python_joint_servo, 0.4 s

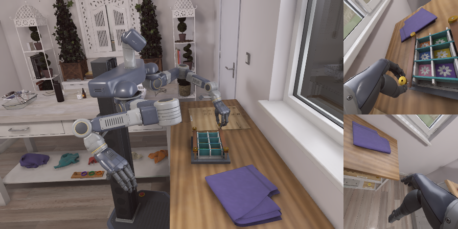R joints 45 102 89 111 -76 -114 -135, 140 -526 202, 0 0 -100, 96 -27 0, 96, tips 15 -12 123, 21 106 124, 4 106 125, -13 107 122, -28 104 102. L joints 55 91 -100 96 97 -43 -12, 511 161 116, 0 0 -100, -65 76 0, 20, tips 15 -28 125, 24 -63 126, 6 -63 125, -10 -43 56, -22 -42 51. Torso joints 530. Base. Camera 474 -1163 755, -18 90 -40, 98 18 -5
right.servo_j([0.778, 1.776, 1.556, 1.933, -1.325, -1.997, -2.352])
right.gripper.move(0.096)
right.move_thumb(0.015, -0.012, 0.123)
right.move_index(0.021, 0.106, 0.124)
right.move_middle(0.004, 0.106, 0.125)
right.move_ring(-0.013, 0.107, 0.122)
right.move_little(-0.028, 0.104, 0.102)
left.servo_j([0.955, 1.580, -1.747, 1.671, 1.693, -0.758, -0.218])
left.gripper.move(0.020)
left.move_thumb(0.015, -0.028, 0.125)
left.move_index(0.024, -0.063, 0.126)
left.move_middle(0.006, -0.063, 0.125)
left.move_ring(-0.010, -0.043, 0.056)
left.move_little(-0.022, -0.042, 0.051)
torso.move(0.530)
base.move(0.000, 0.000, 0.000)

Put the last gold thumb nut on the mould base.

left.servo_j([0.949, 1.559, -1.753, 1.652, 1.691, -0.757, -0.245])
left.gripper.move(0.005)
left.move_thumb(0.017, -0.039, 0.122)
left.move_index(0.023, -0.056, 0.124)
left.move_middle(0.006, -0.060, 0.124)
left.move_ring(-0.010, -0.043, 0.055)
